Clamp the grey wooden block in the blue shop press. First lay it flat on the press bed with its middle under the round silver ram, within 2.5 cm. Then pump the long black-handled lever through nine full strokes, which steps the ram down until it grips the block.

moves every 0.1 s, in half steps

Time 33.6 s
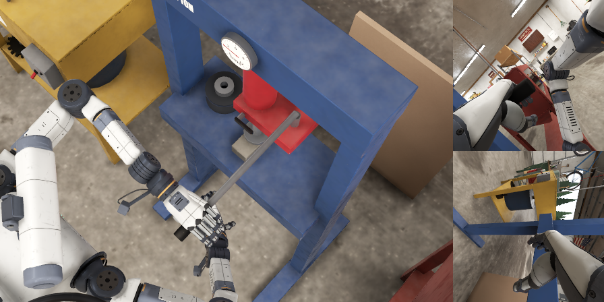C568 R489931376544573552431490572089t515495624i521598626m504598626r487599622l473596607e491849288 L483849338551578465449561560026t515474624i521433626m504433625r488432622l472430609e403828420

L516578516516500484500
L505522504503500497500
L494466494488500511500
L488424487479500518500
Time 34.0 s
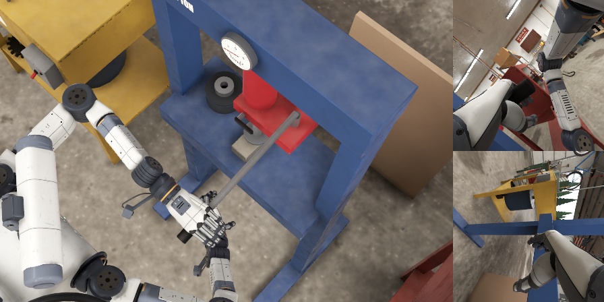C568 R489931376544573552431490572089t515495624i521598626m504598626r487599622l473596607e491849288 L484852339553578467451561562026t515474624i521433626m504433625r488432622l472430609e403831421

L488406487477498524500
L493396491474498525500
L496394494473500522500
L501390498473500524500
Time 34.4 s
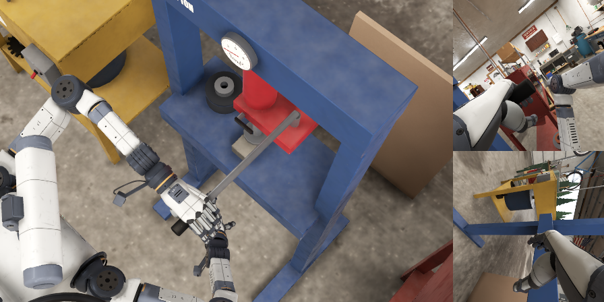C568 R489931376544573552431490572089t515495624i521598626m504598626r487599622l473596607e491849288 L481830336540579454439561551026t515474624i521433626m504433625r488432622l472430609e402817419

L505392504474500525500
L506406506476502519500
L507428505480502514500e512486485
L501490498494500504500
